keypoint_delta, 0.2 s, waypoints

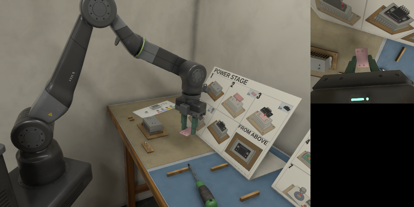R 135 439 765, 0 100 0, 70 0 -71, 35. Camera 518, 0 40 92, 100 -1 0

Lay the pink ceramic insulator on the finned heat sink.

R465484529493499482507499518
